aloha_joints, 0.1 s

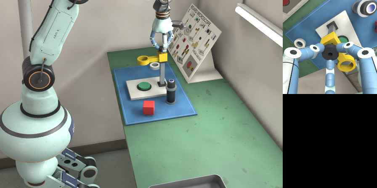R joints -8 18 81 1 70 162, 514 82 227, 2 5 -100, -90 -44 -4, 27, tips 0 -21 146, 19 11 146, -19 12 146. Torso joints 249. Base. Camera 160 -1113 852, 16 80 -58, 97 -22 -3
[-0.141, 0.315, 1.411, 0.023, 1.229, 2.820, 0.19, 0.000, -0.021, 0.146, 0.019, 0.011, 0.146, -0.019, 0.012, 0.146, 0.249, 0.000, 0.000, 0.000]

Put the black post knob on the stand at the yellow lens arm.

[-0.140, 0.319, 1.409, 0.026, 1.232, 2.731, 0.09, 0.000, -0.020, 0.145, 0.017, 0.010, 0.145, -0.017, 0.011, 0.145, 0.249, 0.000, 0.000, 0.000]
